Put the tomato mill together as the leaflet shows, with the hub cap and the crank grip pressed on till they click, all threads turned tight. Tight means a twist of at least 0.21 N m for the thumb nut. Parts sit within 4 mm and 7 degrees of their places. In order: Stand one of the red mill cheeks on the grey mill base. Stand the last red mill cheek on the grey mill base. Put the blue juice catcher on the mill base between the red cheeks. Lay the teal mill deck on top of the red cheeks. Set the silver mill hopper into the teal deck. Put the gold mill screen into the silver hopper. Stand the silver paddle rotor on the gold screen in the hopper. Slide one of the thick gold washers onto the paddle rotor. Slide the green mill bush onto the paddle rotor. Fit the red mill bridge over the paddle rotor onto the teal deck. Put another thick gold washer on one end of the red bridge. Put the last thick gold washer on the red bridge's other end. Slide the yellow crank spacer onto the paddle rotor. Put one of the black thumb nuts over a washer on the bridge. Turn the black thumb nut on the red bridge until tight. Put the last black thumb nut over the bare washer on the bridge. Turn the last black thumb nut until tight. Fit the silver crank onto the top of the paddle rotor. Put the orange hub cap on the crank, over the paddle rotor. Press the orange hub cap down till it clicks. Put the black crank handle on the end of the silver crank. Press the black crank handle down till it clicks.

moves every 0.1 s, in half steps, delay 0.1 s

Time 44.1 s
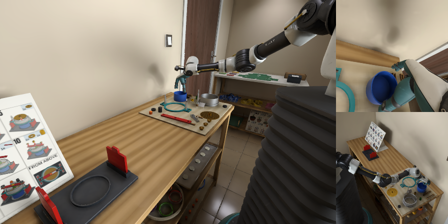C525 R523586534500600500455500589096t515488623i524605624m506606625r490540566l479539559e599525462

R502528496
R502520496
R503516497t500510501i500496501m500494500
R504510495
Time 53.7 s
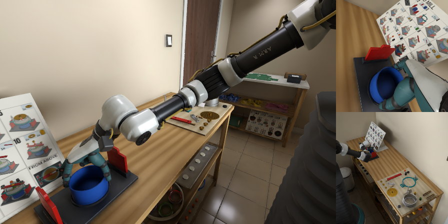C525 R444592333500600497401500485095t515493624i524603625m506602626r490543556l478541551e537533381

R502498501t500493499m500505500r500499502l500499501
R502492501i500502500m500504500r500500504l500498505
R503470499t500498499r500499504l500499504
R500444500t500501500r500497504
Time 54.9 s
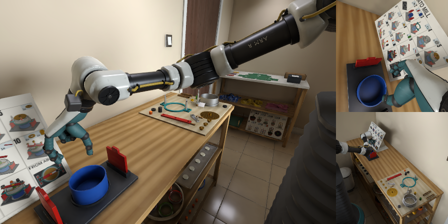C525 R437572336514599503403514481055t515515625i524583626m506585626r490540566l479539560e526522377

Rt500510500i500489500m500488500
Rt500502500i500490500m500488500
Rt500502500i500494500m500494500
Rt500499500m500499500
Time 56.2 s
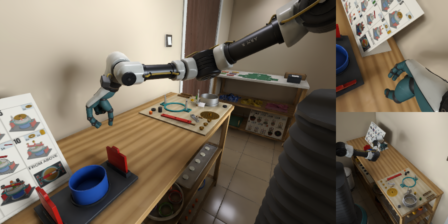C525 R442572389514599500401514503030t515524625i524569625m506569626r490540566l478539560e539522409

B496494478
B498496487
B498493479
B496486461
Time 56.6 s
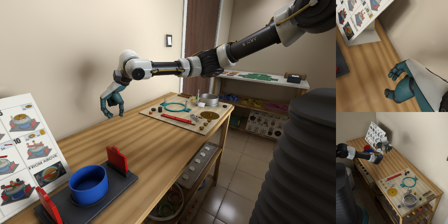C525 R446571402514599500401514509030t515524625i524569625m506569626r490540566l478539560e544522418

B495481446
B493478438
B493478440
B494481448
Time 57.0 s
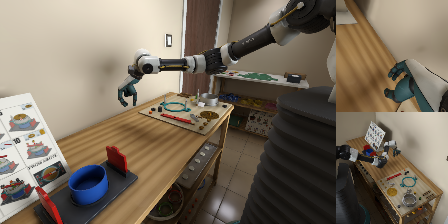C525 R458573440514599497404514526030t515524625i524569625m506569626r490540566l478539560e556522438

B496487463
B498494482
B500496487
B500492476
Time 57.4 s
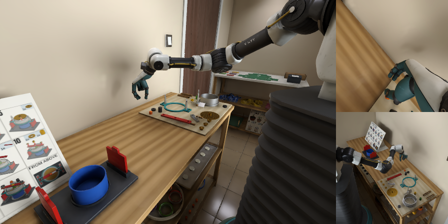C525 R466572456513599496407514533030t515524625i524569625m506569626r490540566l478539560e564522447

R499500502 B500485457
B499479444
B499476438
B499477441
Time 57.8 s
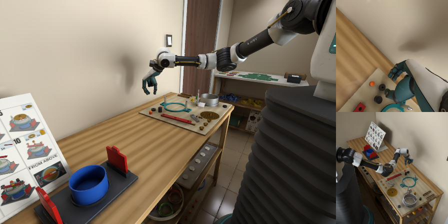C525 R481573485513599494412514546030t515524625i524569625m506569626r490540566l478539560e576522461

B499482451
B499488467
B500495486
hold
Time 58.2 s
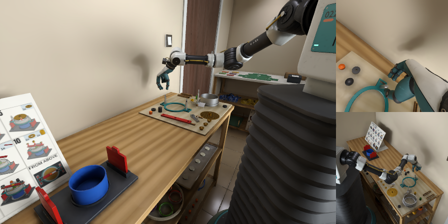C525 R495572504512599492418514555030t515524625i524569625m506569626r490540566l478539560e587522471

hold
hold
hold
hold
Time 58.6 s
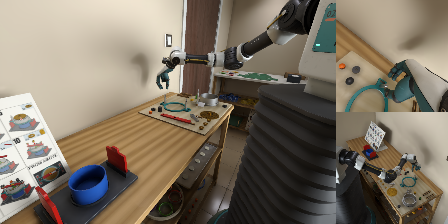C525 R494572503512599493418514555030t515524625i524569625m506569626r490540566l478539560e587522470

hold
hold
R503496499
R509502510
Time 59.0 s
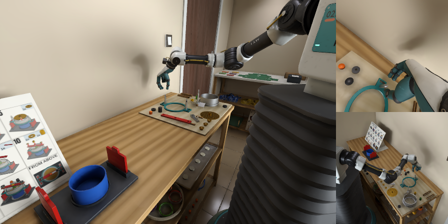C525 R494572504512599493418514555030t515524625i524569625m506569626r490540566l478539560e587522470

R513510521
R512520518499500502500
R506526507
R503518499
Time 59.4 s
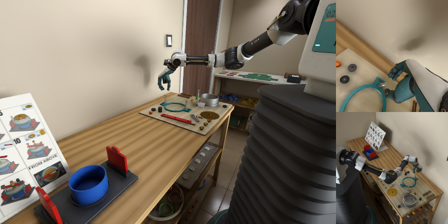C525 R496576507512599492417514555030t515524625i524569625m506569626r490540566l478539560e588522470

hold
hold
hold
R503520499
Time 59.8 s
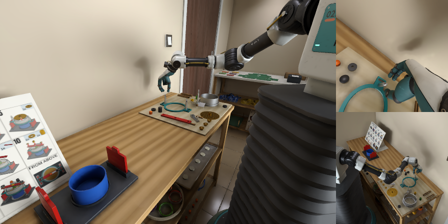C525 R496577507512599492417514555030t515524625i524569625m506569626r490540566l478539560e587523470

R502546501
R503562499
R501564498
R502556496
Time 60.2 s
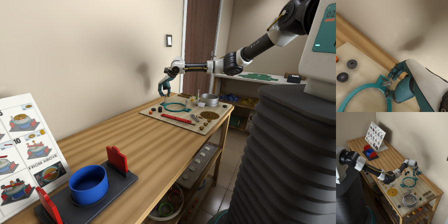C525 R496589507512599492417514555030t515524625i524569625m506569626r490540566l478539560e584530464

R502544496
R503532499
R503524499t500506500i500496501m500494500
R501512498
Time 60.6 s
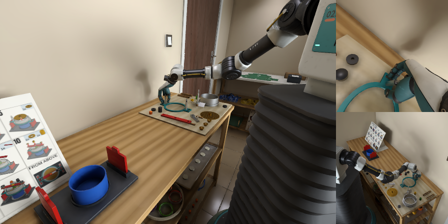C525 R496598507512599492417514555028t515526625i524569625m506568626r490540566l478539560e581533460

R502504496t500506500i500495500m500494500
Rt500505500i500493500m500500499
Rt500505500i500494500
Rt500500499i500494500
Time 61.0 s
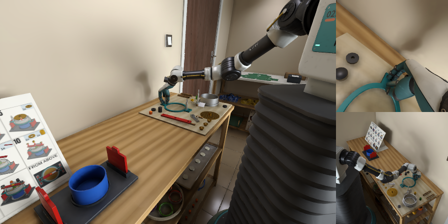C525 R496599507511599492417514555017t515531625i524562626m506564625r490540566l478539560e581534460

Ri500492499
Rt500503499i500496499
Rt500509498i499496498m500498499r500500499l500500499
Rt501516497i498495498m500496499r500500497l501500497
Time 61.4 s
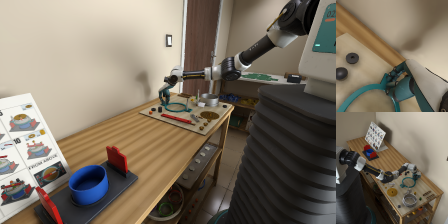C525 R496599507511599492417514555017t515530625i524559626m506565625r490540566l478539560e581534460

Rt501518495i498492497m500494498
Rm500496499r500500497l501501497
Rt502514495r500500497l501500497
Rt503513496r500500497l500500498
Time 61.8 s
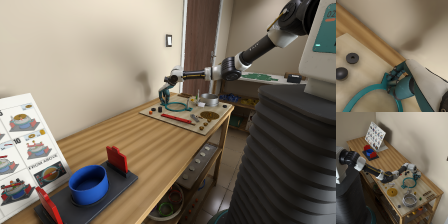C525 R496598507511599492417513555010t513535624i524560626m506559623r490540562l479540556e581534460

R501494498t505512497r500500497l500500498
R502480496
R501458498i498489497m500499500r500500497l500501498
R503428499t504513496i497486496l500501498
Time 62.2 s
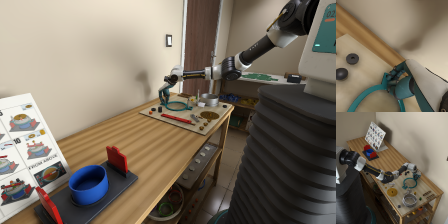C525 R496594507511599492417513555010t515535624i525561627m506559623r491540559l479540553e583532461

R501408494501498498500t503511497i497487496r499501498l500501498
R485410470499486497500t503513496i497486495m500499500
R466426442499474497500r500501499l500501499
R454444424499468497500r500501499
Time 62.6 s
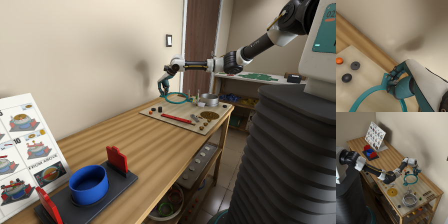C525 R493579502513599494413514547010t514534625i525560627m506558623r490541557l478541552e585527466

R451454418499464497500
R451460416499464497500
R451460416499464497500r500502499
R451460416499464497500
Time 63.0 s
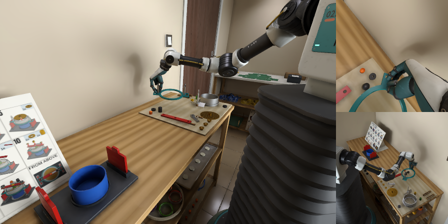C525 R482571485515599497404515523010t514534625i525560627m506558623r490542556l478541551e575530460

R451460416497464497500
R452460418500464496500
R454460419500464496500
R462466431499470497500
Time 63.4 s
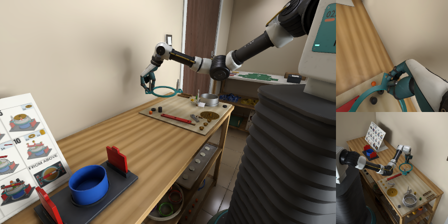C525 R471564468518598501402518497010t514534625i525560627m506558623r490543556l478541551e561531448

R472474449501478498500
R487484470500488500500t505514496
R498490488500496500500
hold
